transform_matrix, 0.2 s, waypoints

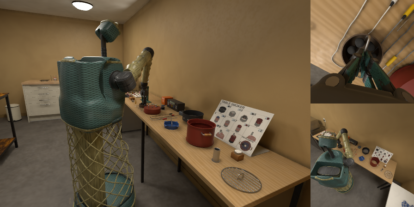R 747 185 66, 0 0 -100, -16 -99 0, 5. Base. Camera -742 -1105 545, 78 58 -24, 60 -80 3
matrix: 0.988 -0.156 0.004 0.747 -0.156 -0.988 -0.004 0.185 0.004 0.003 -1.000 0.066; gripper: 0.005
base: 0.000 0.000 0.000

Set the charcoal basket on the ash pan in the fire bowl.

matrix: 0.989 -0.148 0.004 0.747 -0.148 -0.989 -0.004 0.185 0.004 0.003 -1.000 0.076; gripper: 0.000
